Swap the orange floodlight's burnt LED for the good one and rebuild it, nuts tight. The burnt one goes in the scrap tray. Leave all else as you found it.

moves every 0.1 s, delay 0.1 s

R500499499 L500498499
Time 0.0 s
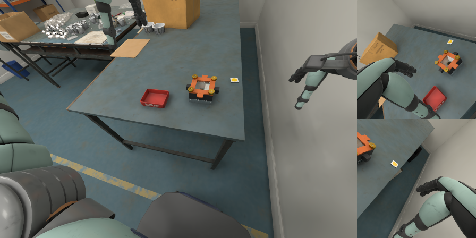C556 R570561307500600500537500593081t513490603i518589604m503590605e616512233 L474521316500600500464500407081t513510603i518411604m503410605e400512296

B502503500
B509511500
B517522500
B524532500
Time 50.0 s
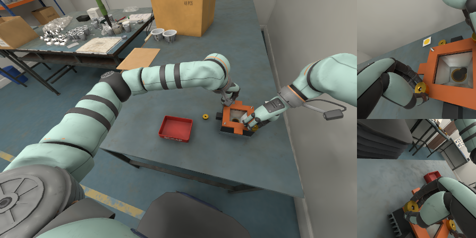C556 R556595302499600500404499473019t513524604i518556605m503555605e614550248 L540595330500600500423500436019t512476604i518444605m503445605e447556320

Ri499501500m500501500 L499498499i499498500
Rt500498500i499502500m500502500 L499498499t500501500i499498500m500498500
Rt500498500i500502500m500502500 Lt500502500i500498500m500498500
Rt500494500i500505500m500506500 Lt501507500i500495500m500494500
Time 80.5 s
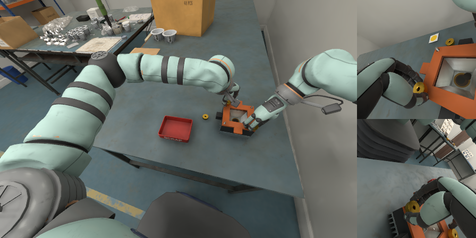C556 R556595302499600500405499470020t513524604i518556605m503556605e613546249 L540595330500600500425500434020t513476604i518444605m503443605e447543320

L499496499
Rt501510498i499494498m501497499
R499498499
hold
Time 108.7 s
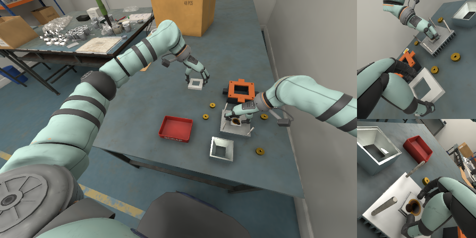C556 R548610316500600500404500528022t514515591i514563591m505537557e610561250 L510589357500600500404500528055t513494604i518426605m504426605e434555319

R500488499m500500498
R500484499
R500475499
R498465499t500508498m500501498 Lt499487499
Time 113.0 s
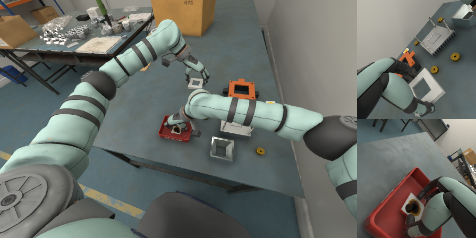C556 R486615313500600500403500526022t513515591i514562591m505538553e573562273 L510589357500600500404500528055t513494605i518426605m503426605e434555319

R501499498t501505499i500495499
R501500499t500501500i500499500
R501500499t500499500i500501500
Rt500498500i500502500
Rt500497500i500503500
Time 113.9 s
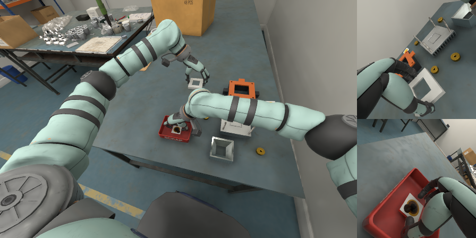C556 R487610313500600500403500526030t513510591i513568592m505537554e574558274 L510589357500600500404500528055t513494605i518426605m503426605e434554319

R514454502500513500500m500500505
R528461505500515500500m500500504 Lt499486499m501505499
R540473508500516500500m500499504
R547486510500516500500
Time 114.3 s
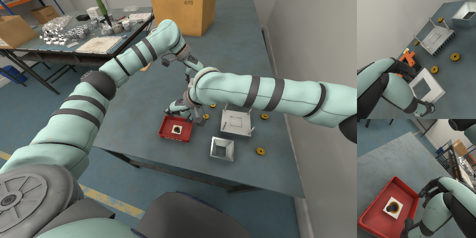C556 R496593315500600500410500544031t513509591i513569592m505537560e585545272 L510589357500600500404500528055t512494605i518426605m503426605e434555319

R551494511500516500500
R552498511500516500500
R551498511500516500500
R550498511500516499500 Lt502487499
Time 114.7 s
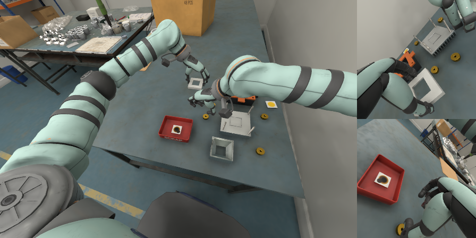C556 R518591320499600500424499565031t513509591i513569592m505536562e599543263 L510589357500600500404500528055t511494605i518426605m504426605e434555319

R550497511499516499500
R551497511500516500500
R551498511500516500500
R551498511500516499500
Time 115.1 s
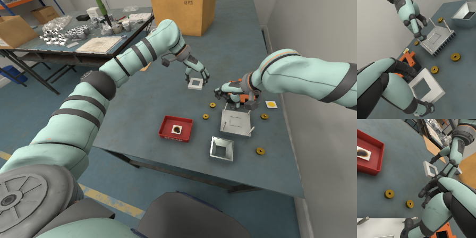C556 R541590326499600500443500582031t513509591i513569592m505536562e609542254 L510589357500600500404500528055t512494604i518426605m504426605e434555319

R550497511500516499500e512494486
R550497511500516500500
R550497511500516500500
R551498511500517499500
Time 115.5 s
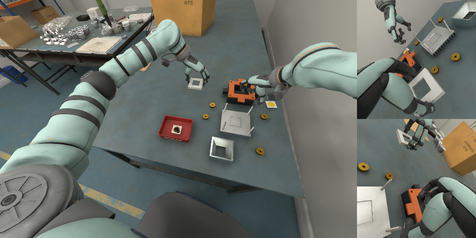C556 R564590331499600500465500593031t513509591i513569592m505536562e614540248 L510589357500600500404500528055t512494604i518426605m504426605e434555319

R550500511500517499500
R548507511501516499500
R544516510501516499500
R534528507500515499500
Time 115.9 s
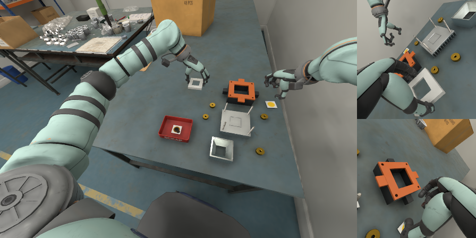C556 R586592337500600500489500599031t513509591i513569592m505536562e616542245 L510589357500600500404500528055t512494604i518426605m504426605e433555319

R522537504500515500500
R511533502501512500500
R503524500501508499500
R499512499
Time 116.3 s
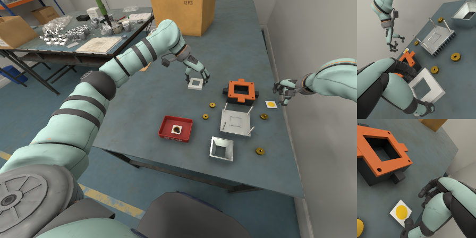C556 R595606339499600500508500600031t513509591i513569592m505536562e616547246 L510589357500600500404500528055t512494604i518426605m504426605e433555319

hold
R499499499500500500500
hold
R499500499
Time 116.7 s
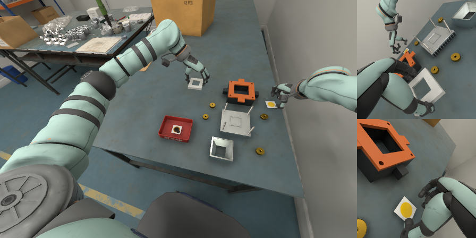C556 R595609339500600500511500599031t513509591i513569592m505536562e615549246 L510589357500600500404500528055t512494604i518426605m504426605e433555319

R499507500
R499514501500501500500
R499514500e495507506
R499511499
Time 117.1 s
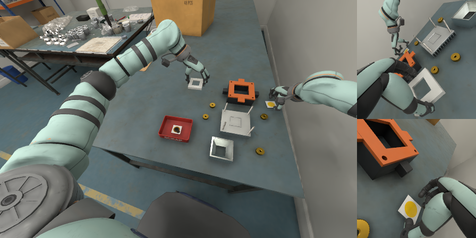C556 R595614340500600500512500599031t513509591i513569592m505536562e614551247 L510589357500600500404500528055t512494604i518426605m504426605e433555319

R500506499
R500501498
hold
Rt500502499i500497500
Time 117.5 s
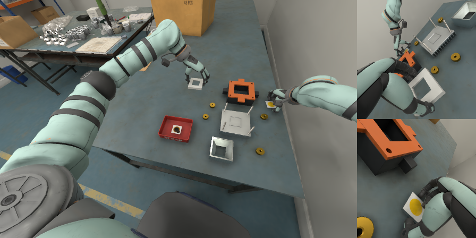C556 R595617339500600500512500599031t513509591i513569592m505536562e614552248 L510589357500600500404500528055t512494604i518426605m504426605e433555319

Rt501508499i501492500
Rt501509500i500494500
Rt500503500i500496499
Rt500504499i500495498m500500498
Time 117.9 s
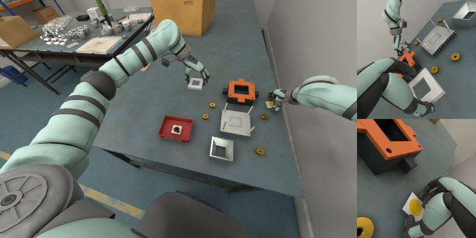C556 R595617339500600500512500599023t513515591i513564592m505536562e614552248 L510589357500600500404500528055t512494604i518426605m504426605e433555319

Rt500507498i501491497m500500497
hold
Ri501493498m500500497
Rt501508498i501492498m500500497
Rt501509498i501491498
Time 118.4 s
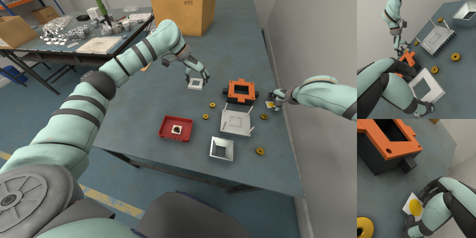C556 R595617339500600500512500599022t513515591i514562591m505536558e614552248 L510589357500600500404500528055t512494604i518426605m504426605e433555319

Rt501510498m500500497
hold
hold
R499496499i502490497m500501498
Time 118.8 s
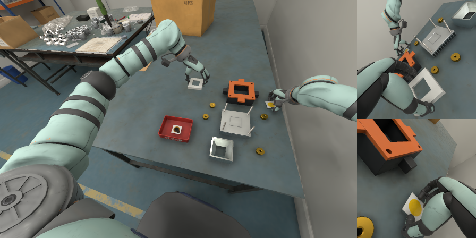C556 R595616339500600500512500599022t513515591i514562591m505536555e614552248 L510589357500600500404500528055t512494604i518426605m504426605e433555319

R499493499
R499489499500497500500
R499484498500493500500
R497476497501487500500
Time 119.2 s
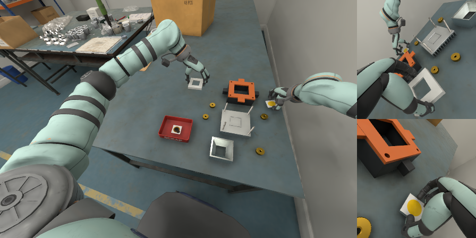C556 R594612339500600500507500600022t513515591i514562592m505537553e615550247 L510589357500600500404500528055t512494604i518426605m504426605e433555319

R493469496500482500500
R485464492500478500500
R477463487500474500500
R468468483500472500500
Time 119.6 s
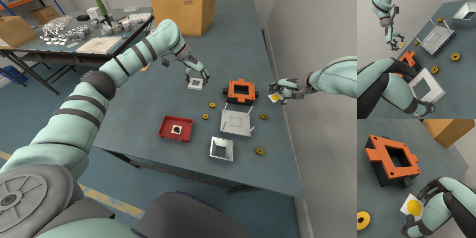C556 R588598336501600500474500597022t513515591i514562592m505537553e617545244 L510589357500600500404500528055t512494604i518426605m504426605e433555319

R463476480500472501500
R459484479499472501500
R458490478499472500500
R457492478499472500500
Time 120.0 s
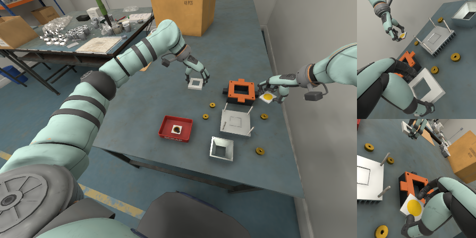C556 R571591327501600500436500577022t513515591i514562592m505537553e617544244 L510589357500600500404500528055t512494604i518426605m504426605e433555319

R456492477499472501500
R456495477500472501500e491504513
R459503478500473500500
R471519484499478500500
